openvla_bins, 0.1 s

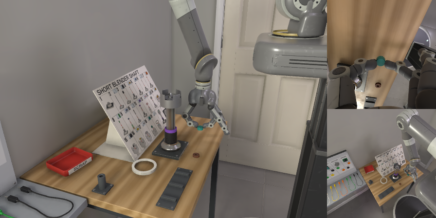R 159 75 1110, 1 93 38, 98 6 -18, 17, tips 0 -23 158, 30 99 174, 0 17 161, -30 107 171. Base. Camera 1326, -1 -93 -38

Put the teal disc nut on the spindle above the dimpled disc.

124 113 121 128 128 128 3 128 128 128 128 128 128 128 128 128 128 124 131 128 128 128
